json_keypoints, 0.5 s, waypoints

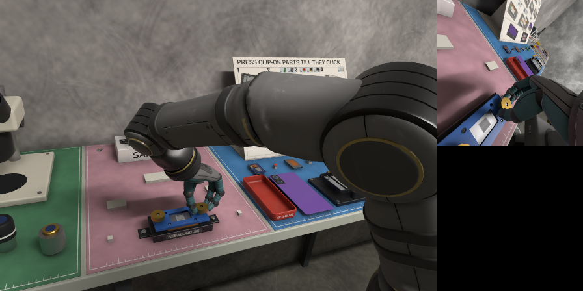R 427 -4 41, 0 0 -100, -25 -97 0, 19, tips 12 22 105, 20 53 105, 5 53 105. Base. Camera 107 358 407, 57 -70 -43, -75 -65 7
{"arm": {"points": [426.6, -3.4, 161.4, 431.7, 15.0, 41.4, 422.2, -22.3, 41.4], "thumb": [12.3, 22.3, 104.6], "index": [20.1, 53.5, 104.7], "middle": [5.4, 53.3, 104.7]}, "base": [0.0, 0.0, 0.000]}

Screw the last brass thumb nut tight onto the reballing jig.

{"arm": {"points": [428.5, -3.7, 160.8, 441.2, 13.7, 40.8, 416.2, -20.7, 40.7], "thumb": [12.4, 19.5, 104.6], "index": [20.0, 54.8, 104.8], "middle": [5.4, 55.0, 104.9]}, "base": [0.1, -0.1, 0.000]}
